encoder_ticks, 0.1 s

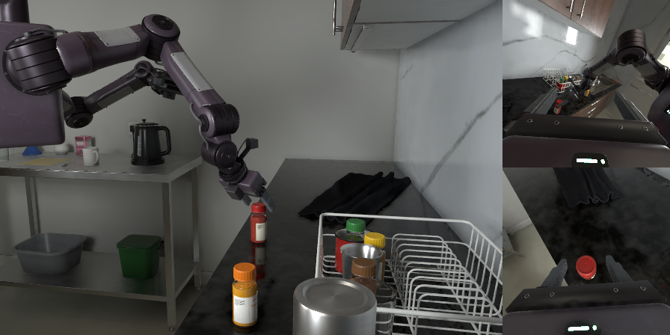R joints 108 -17 137 108 54 -37 -11, 554 -306 106, 66 16 -73, 24 -97 0, 74. L joints 52 41 -30 96 -65 41 -114, 498 35 408, -12 -99 -7, -97 10 24, 110. Torso joints 813. Camera -61 -1167 404, 56 81 -19, 82 -57 0
3279,1851,3604,3275,2659,1624,1921,74,2634,2516,1702,3141,1313,2515,745,110,813

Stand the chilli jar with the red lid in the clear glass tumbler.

3279,1852,3603,3273,2659,1625,1922,34,2635,2516,1701,3140,1313,2515,745,110,813
